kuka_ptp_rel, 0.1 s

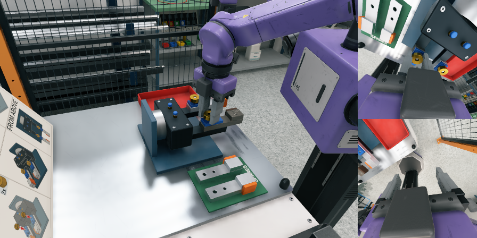R joints 152 50 64 111 -3 -125 99, 378 -192 235, 0 0 -100, 0 -100 0, 94. L joints 164 7 26 107 5 -73 91, 448 120 117, 0 0 -100, 64 -76 1, 29. Torso joints 669. Base. Camera 565 640 502, -6 -79 -61, -100 4 5

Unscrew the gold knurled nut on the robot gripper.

L: PTP_REL {A1 -0.79, A2 1.38, A3 1.11, A4 -0.13, A5 -1.63, A6 -0.85, A7 -4.19}
L: GRIP(18.8)
